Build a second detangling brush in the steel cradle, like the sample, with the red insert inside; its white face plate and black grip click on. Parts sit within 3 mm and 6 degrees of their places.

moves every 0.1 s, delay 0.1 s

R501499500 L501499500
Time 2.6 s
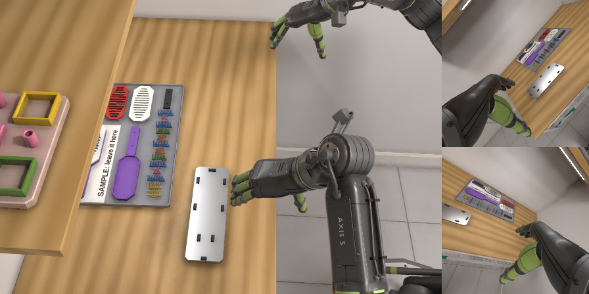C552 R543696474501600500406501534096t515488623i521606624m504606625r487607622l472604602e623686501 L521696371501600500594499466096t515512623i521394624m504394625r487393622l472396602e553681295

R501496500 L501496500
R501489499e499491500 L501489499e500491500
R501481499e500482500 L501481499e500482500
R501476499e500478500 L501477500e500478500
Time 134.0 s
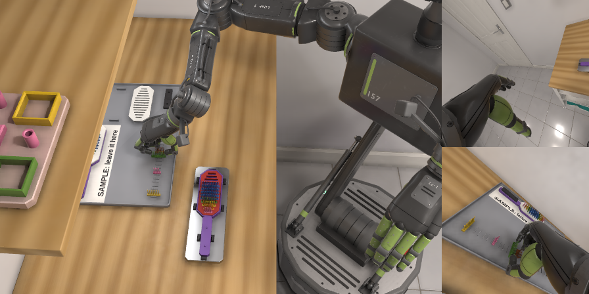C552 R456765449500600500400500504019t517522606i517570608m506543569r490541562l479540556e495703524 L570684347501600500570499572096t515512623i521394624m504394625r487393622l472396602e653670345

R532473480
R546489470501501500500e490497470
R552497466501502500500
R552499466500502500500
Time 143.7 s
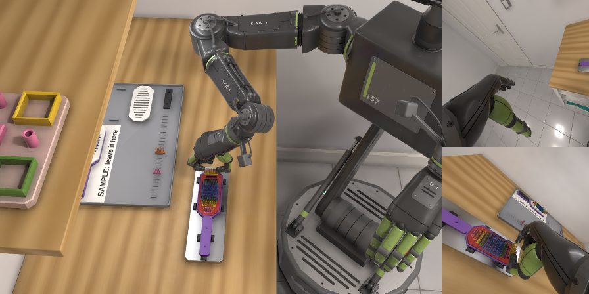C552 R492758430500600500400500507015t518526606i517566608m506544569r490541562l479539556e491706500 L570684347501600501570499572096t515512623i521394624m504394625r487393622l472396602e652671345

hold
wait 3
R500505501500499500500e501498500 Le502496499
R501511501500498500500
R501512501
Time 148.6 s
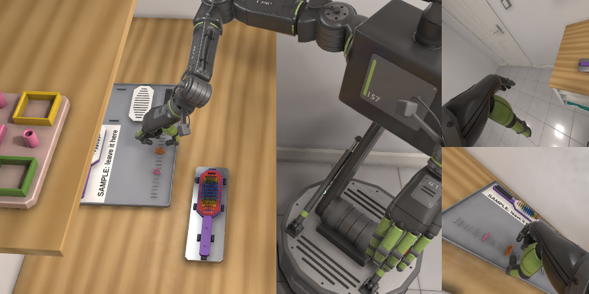C552 R457763455500600500400500505020t517522607i517571608m506543574r490541566l478539559e498702530 L570684347501600500570499572096t515512623i521394624m504394625r487393622l472396602e653670345

R499511500i500497499m500500498r500500498l501500499
R500512501i500498499m500500499r500499500l501500500
R501510501t500501500i500498500m500500498r500500499l501500499
R501505500i500499500m500500501r500500501l500500501
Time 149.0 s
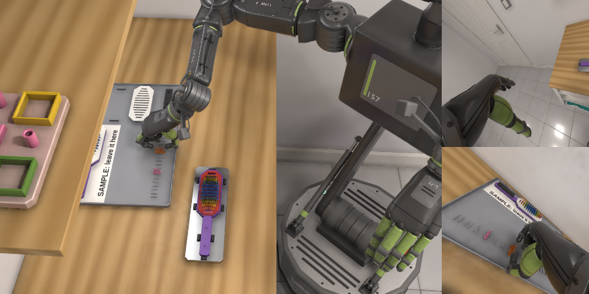C552 R456768456500600500400500504017t517524606i517569607m506543573r490540565l479539559e498703529 L570684347501600500570499572096t515512623i521394624m504394625r487393622l472396602e653670345

R501501500t500501500i500498500m500500499r500500499l500500499
Ri500501500m500500502r500500501l500500501
Ri500501500
Rt501504501i501496501
hold
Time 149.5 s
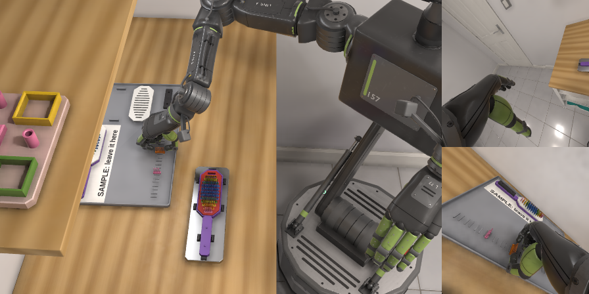C552 R456769455500600500400500504016t517526606i517569607m506543574r490540566l479539559e497704529 L570684347501600500570499572096t515512623i521394624m504394625r487393622l472396602e653670345

Rt500504500i500495500
Rt500503500i500494500
Rt500498499i500498499
Rt500499499m500500498r500500498l500500498
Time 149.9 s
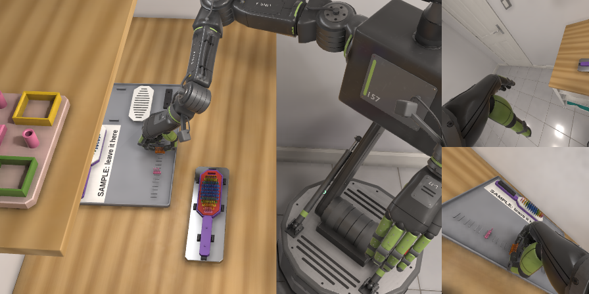C552 R456769456500600500400500504009t517529607i518563609m506543574r490540566l479539560e497704529 L570684347501600500570499572096t515512623i521394624m504394625r487393622l472396602e653670345

Rt500501499i500497499m500500497r500500497
Rt500503499m500500497l500500497
Rm500500497r500501498
Rt500501500
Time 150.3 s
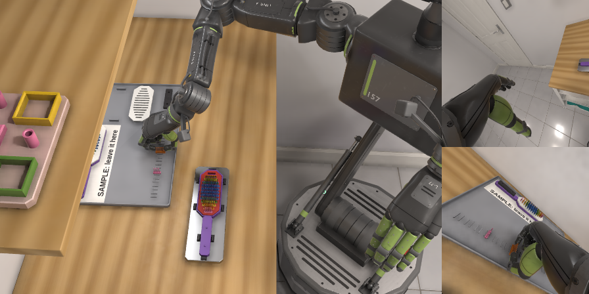C552 R456769456500600500400500504009t517529606i518563609m506543571r490540563l479539557e497704529 L570684347501600500570499572096t515512623i521394624m504394625r487393622l472396602e653670345

Ri501497498r500501499
R501497500
R501489500
R502478499e500491502
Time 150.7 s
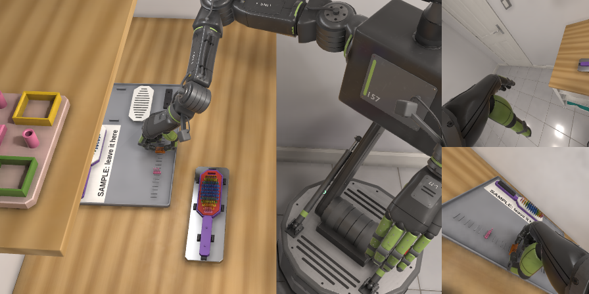C552 R456768456500600500400500504009t517529607i518563608m506543570r490541562l479539556e497704529 L570684347501600500570499572096t515512623i521394624m504394625r487393622l472396602e653670345

R508467495
R517462490
R533474478
R546489468500501500500
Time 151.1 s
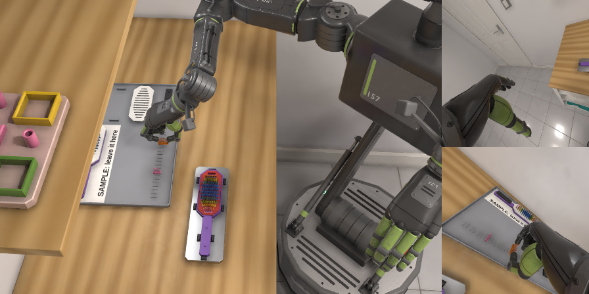C552 R461755452500600500400500504009t517529607i518563608m506543570r490541562l479539556e497700529 L570684348501600500570499572096t515512623i521394624m504394625r487393622l472396602e653670345

R552497465
R551499465500502500500e487502458
R545501469
R537503475501501499500
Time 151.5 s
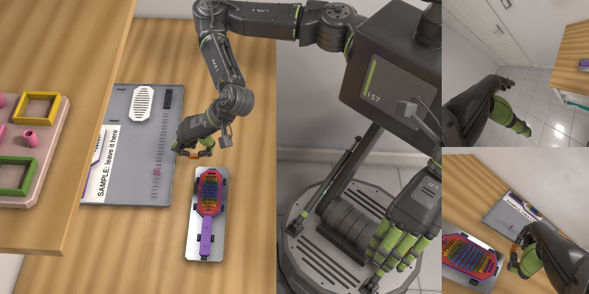C552 R483754437499600500400499506009t517529607i518563608m506543570r490541562l479539556e492701514 L570685347501600501570499572096t515512623i521394624m504394625r487393622l472396602e653670345

R524508486
R511510494
R503507499
hold
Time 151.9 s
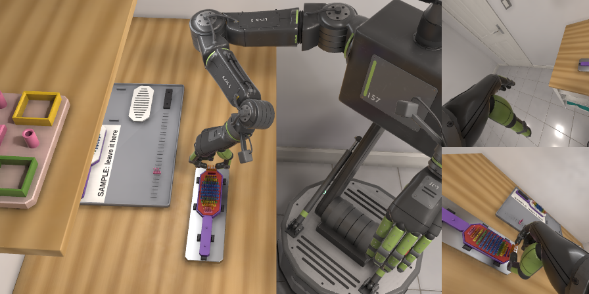C552 R492757432500600501400500507009t518529607i518563608m506543570r490541562l479539556e491704502 L570684347501600501570499572096t515512623i521394624m504394625r487393622l472396602e653670345

hold
hold
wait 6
R501500501
hold
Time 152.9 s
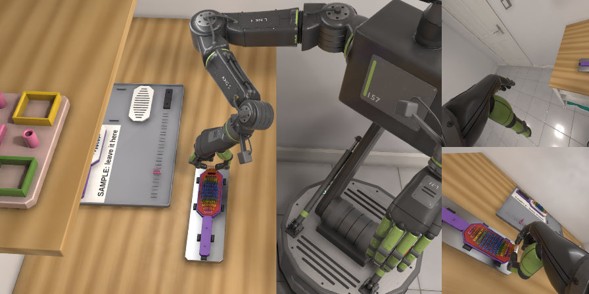C552 R492757432500600500400500507009t518529607i518563608m506543570r490541562l479539556e491704502 L570684347501600501570499572096t515512623i521394624m504394625r487393622l472396602e653670345

R500499501
hold
Rt500501499i500498500
hold
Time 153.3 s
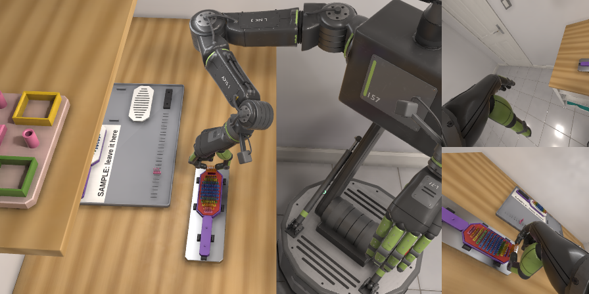C552 R492758432500600500400500507009t518529607i518563608m506543570r490541562l479539556e491704503 L570684347501600501570499572096t515512623i521394624m504394625r487393622l472396602e653670345

hold
hold
hold
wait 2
R501505501
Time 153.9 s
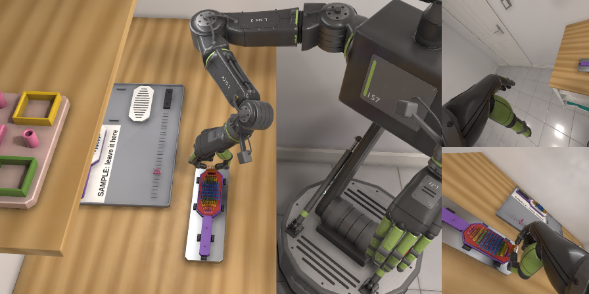C552 R492758432500600500400500507009t518529606i518563609m506543570r490541562l479539556e491704503 L570684347501600501570499572096t515512623i521394624m504394625r487393622l472396602e653670345

R501511501
R500512500
R500510500
R501507501499500501500
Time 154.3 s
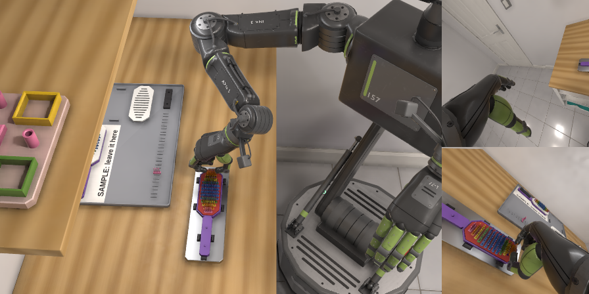C552 R492762432500600501400500507009t518529606i518563609m506543570r490541562l479539556e491706503 L570684347501600500570499572096t515512623i521394624m504394625r487393622l472396602e653670345

R501505501
hold
hold
hold
Ri500499499
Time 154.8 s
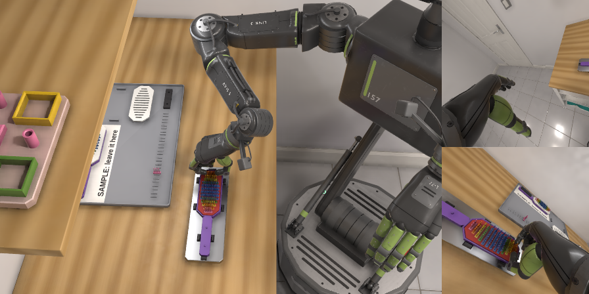C552 R492764432500600500400500507009t518529606i518563609m506543570r490541562l479539556e491707503 L570684347501600500570499572096t515512623i521394624m504394625r487393622l472396602e653670345

Rt500500501i500499500
Rt500498500i500502500
Rt500495501i500504500
hold
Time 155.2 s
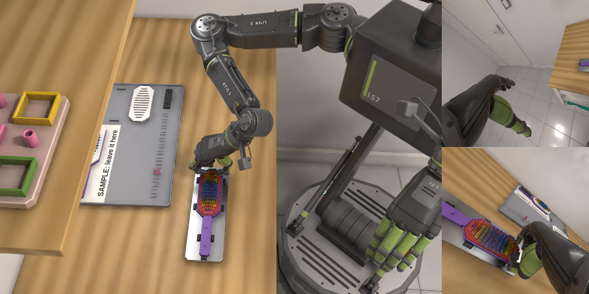C552 R492764432500600500400500507011t518528607i518564609m506543570r490541562l479539556e491707503 L570684347501600501570499572096t515512623i521394624m504394625r487393622l472396602e653670345

Rt500499500i500504500m500500501r500500501l500500501
Ri500502499m500500503r500500502l500500502
Ri500500499m500500503r500499503
Rm500500503r500500502l500500502
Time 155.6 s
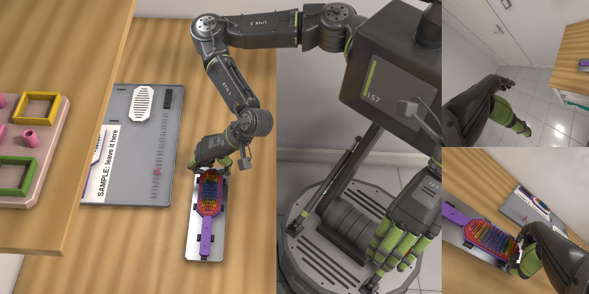C552 R492764432500600500400500507016t518525607i518569608m506543572r490541563l478539558e491707503 L570684347501600501570499572096t515512623i521394624m504394625r487393622l472396602e653670345

Rr500500502
R501495501r500500501
R501487501
R493481502
R481480505
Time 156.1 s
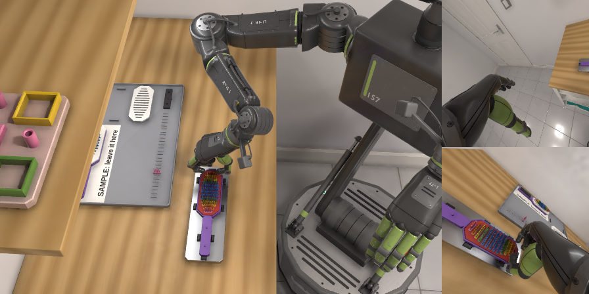C552 R492762432500600499400500507015t518526607i518568608m506543574r490541566l478539559e491707503 L570684347501600501570499572096t515512623i521394624m504394625r487393622l472396602e653670345

R466484507e501487518
R454492510500499500500
R448498511
R447500512500499500500
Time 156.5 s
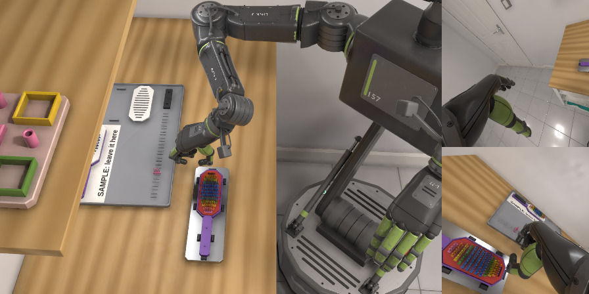C552 R478755435500600500400500506015t518526607i518568608m506543574r490541566l478539559e492702510 L570684347501600500570499572096t515512623i521394624m504394625r487393622l472396602e653670345

R455504510
R468512507
R481516504500499501500
R492515502
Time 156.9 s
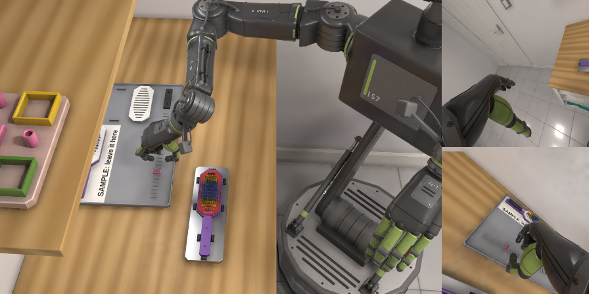C552 R458758438501600500400501505015t518526607i518568608m506543574r490541566l478539559e492703514 L570684347501600500570499572096t515512623i521394624m504394625r487393622l472396602e653670345

R499510501
hold
R501500500
hold
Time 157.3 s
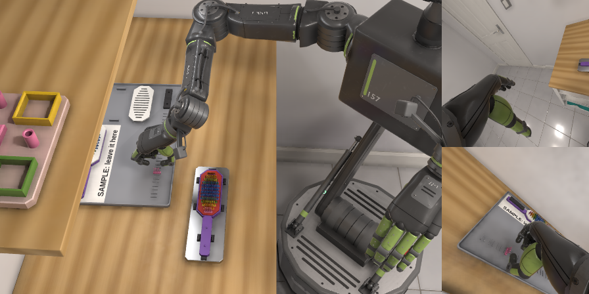C552 R456763439500600500400500504015t518526607i518568608m506543574r490541566l478539559e493704514 L570684347501600500570499572096t515512623i521394624m504394625r487393622l472396602e653670345

R501499500
hold
hold
hold
hold
R501498500
hold
hold
R501499500
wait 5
R502505500t500502499i500498499l501500500
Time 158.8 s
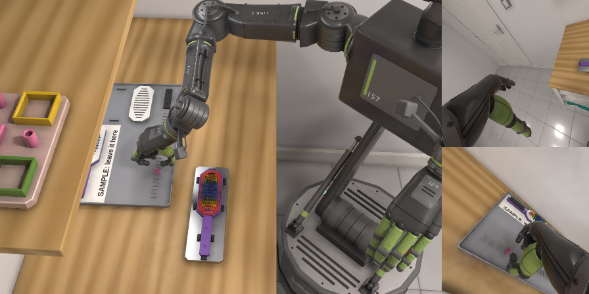C552 R456763438500600500400500504015t518526607i518568608m506543574r490541566l478539559e492704514 L570684347501600500570499572096t515512623i521394624m504394625r487393622l472396602e653670345

R502511500m500500498r500500498l501500499
R501512500i500499500m500500501r500499500l501500500e500502499
R501510501t500501500i500499500m500500499r500500499l500500499e500500500
R501505501i500501501m500500501r500500501l500500501
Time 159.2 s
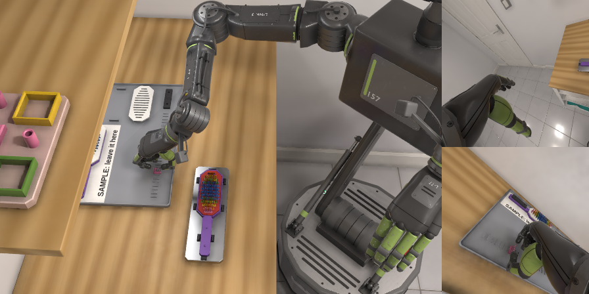C552 R456767438500600500400500504012t518527606i518566607m506543573r491541565l479539559e492705513 L570684347501600500570499572096t515512623i521394624m504394625r487393622l472396602e653670345

Rt500501500i500498500m500500499r499500500l499500500
Rt500499500i499500500m500500501r499500501l500500501
Rt500501499i500498499m500500499r500500499l500500499
R500498500500499500500t500504500i501495500m500500501r500500501l501500501
hold
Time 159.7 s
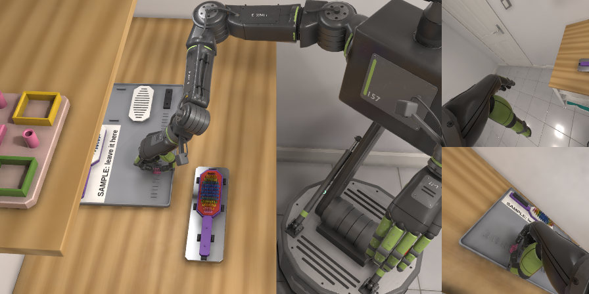C552 R456769438500600500400500504011t518528606i517566607m506543573r490540565l478539559e492705513 L570684347501600500570499572096t515512623i521394624m504394625r487393622l472396602e653670345

Rt500504501i500496501
Ri500495500
Rt500499500i500499500
Rt500499499i500498499m500500499r500500499l500500499
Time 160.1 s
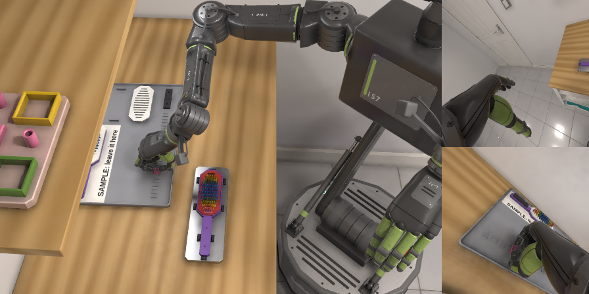C552 R456769438500600500400500503005t518532607i518560608m506543574r490540566l479539560e492705513 L570684347501600500570499572096t515512623i521394624m504394625r487393622l472396602e653670345

Ri500499499m500500498r500500497l500500498
Rt500502499i500497499m500500497l500500497
Rm500500497r500500497
Rr500501498l500500498
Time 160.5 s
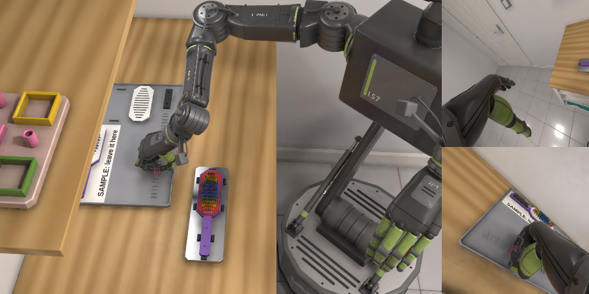C552 R456769438500600500400500503005t517531606i518559608m506543572r490540564l479539558e492705513 L570684347501600500570499572096t515512623i521394624m504394625r487393622l472396602e653670345

hold
R501498500
R501491500m500501499
R502481500
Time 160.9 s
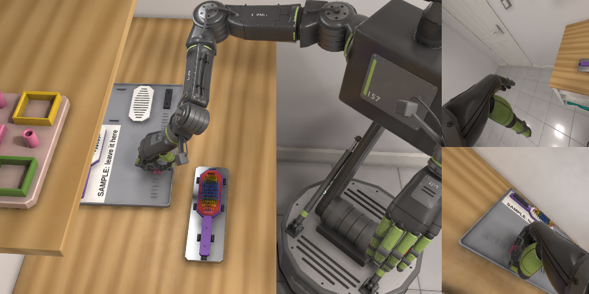C552 R456768438500600500400500503004t518532606i518559608m506543570r490541562l478539556e492705513 L570684347501600500570499572096t515512623i521394624m504394625r487393622l472396602e653670345

R506469500
R515464499
R532472497500501500500
R548486495
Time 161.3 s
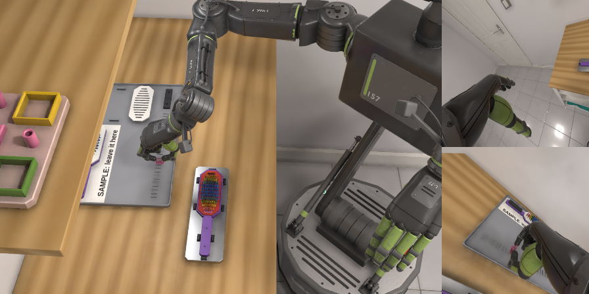C552 R460756438500600500400500504005t518532606i518559608m506544569r490541562l478539556e492702515 L570684347501600500570499572096t515512623i521394624m504394625r487393622l472396602e653670345

R555495493e497497490
R556499492500501499500
R549501494
R539504495
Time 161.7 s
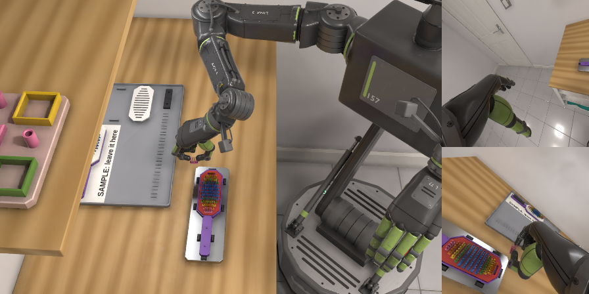C552 R483753435500600499400500505005t518532606i518559608m506544569r490541562l478539556e492701511 L570684347501600501570499572096t515512623i521394624m504394625r487393622l472396602e653671345

R524508497
R510510499
R503507500
hold
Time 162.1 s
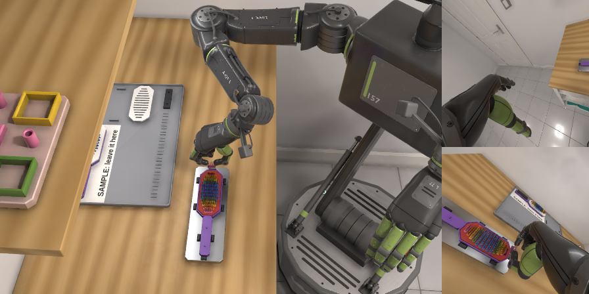C552 R492757435500600500400500505005t518532606i518559608m506544569r490541562l478539556e491704506 L570684347501600501570499572096t515512623i521394624m504394625r487393622l472396602e653670345

hold
hold
hold
hold
R500499501
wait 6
R501505501e500498499 Le501496499
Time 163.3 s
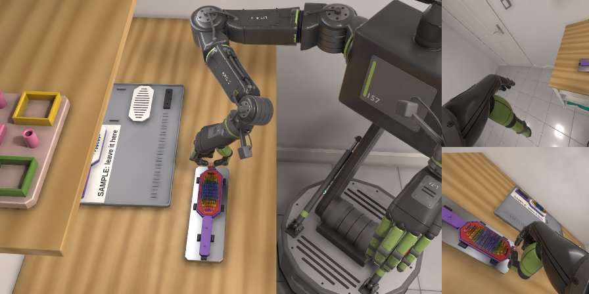C552 R492757435500600500400500505005t518532606i518559608m506544569r490541562l478539556e491704506 L570684347501600501570499572096t515512623i521394624m504394625r487393622l472396602e653670345

R500511501
R500512501500501501500
R501511501
R501507500
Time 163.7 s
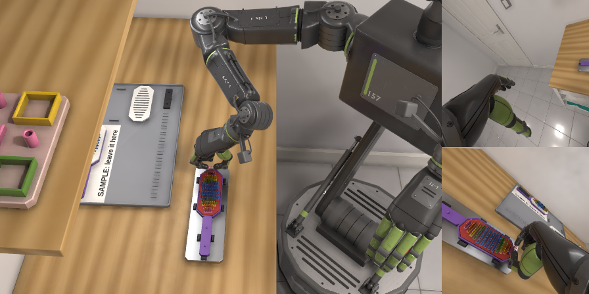C552 R492762435500600500400500506005t518532606i518559608m506544569r490541562l478539556e491704506 L570685347501600501570499572096t515512623i521394624m504394625r487393622l472396602e653670345

R501505500
hold
R500500501
hold
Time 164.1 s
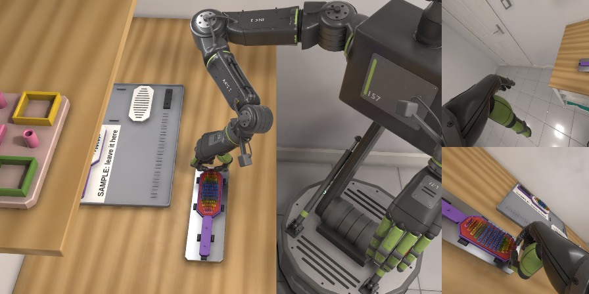C552 R492764435500600500400500506005t518532606i518559608m506544569r490541562l478539556e491706505 L570684347501600501570499572096t515512623i521394624m504394625r487393622l472396602e653670345

hold
hold
Ri500499500
Rt500499500i500501500
Rt500496500i500503500
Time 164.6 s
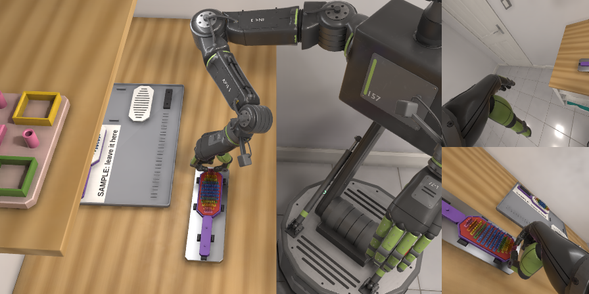C552 R492764435500600500400500506005t518532606i518559608m506544569r490541562l478539556e491706505 L570684347501600501570499572096t515512623i521394624m504394625r487393622l472396602e653669345

Rt500494500i500505499
Rt499485501i498517499m500500502r500500502l500500502
Rt497483510i497525512m500500504
Rt498482513i498518512r500500502
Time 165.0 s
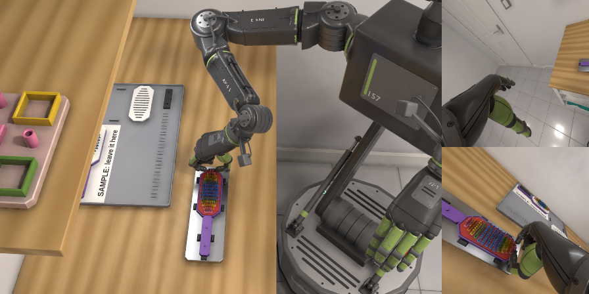C552 R492764435500600500400500506016t517524606i518567608m506544570r490541562l478539556e491706505 L570684347501600500570499572096t515512623i521394624m504394625r487393622l472396602e653669345

Rm500500503r500500502l501500502
Rt498495505i500502503
Rt497499502r500499501
Rt500500501r500499501
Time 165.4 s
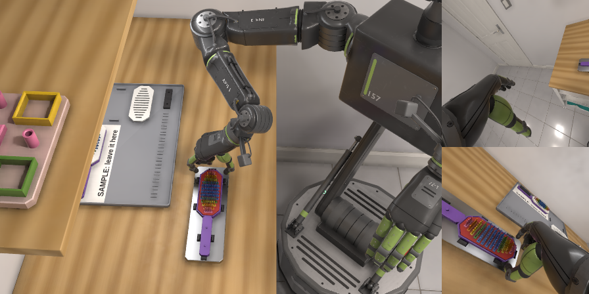C552 R492764435500600500400500506043t515507619i515586620m506544574r490541565l479539559e491706505 L570684347501600501570499572096t515512623i521394624m504394625r487393622l472396602e653669345

R501497500
R501488501
R500479503
R492472511
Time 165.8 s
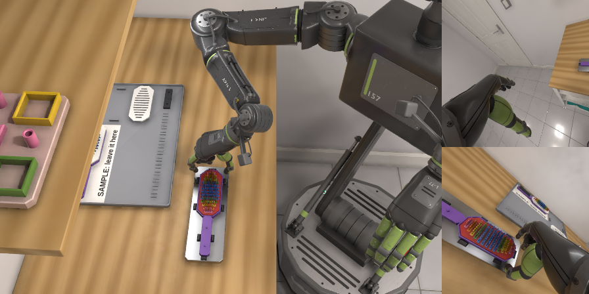C552 R492762435500600500400500506044t515507620i515587621m506544574r490540566l479539559e491705505 L570684347501600501570499572096t515512623i521394624m504394625r487393622l472396602e653670345

R483471522
R473482537
R465494547500499500500
R461499552
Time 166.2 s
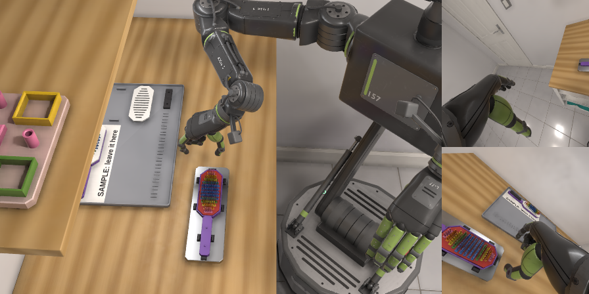C552 R484752444500600500400500506044t515507620i515587621m506544574r490540566l479539559e493700518 L570684347501600501570499572096t515512623i521394624m504394625r487393622l472396602e653669345

R461499552
R462499551
R462498550
R462498550
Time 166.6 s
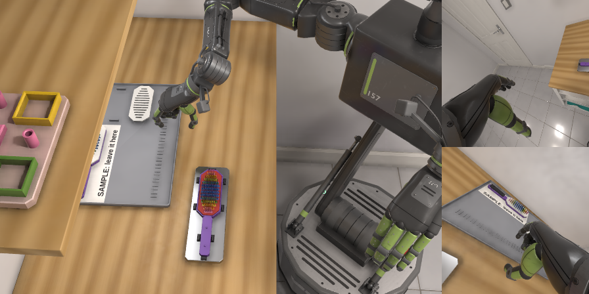C552 R466752466500600500400500505044t515507620i515587621m506544574r490540566l479539559e504698541 L570684348501600500570499572096t515512623i521394624m504394625r487393622l472396602e653670345

R462499551
R463500549
R466502546
R474511535500499501500
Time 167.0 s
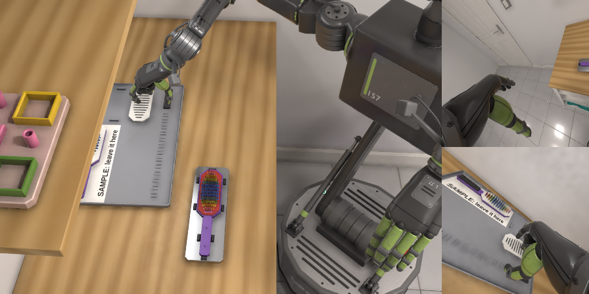C552 R448752488500600500400500505044t515507620i515587621m506544574r490540566l479539559e514696553 L570684348501600500570499572096t515512623i521394624m504394625r487393622l472396602e653670345

R483519523
R492520511
R498515503
R501508500
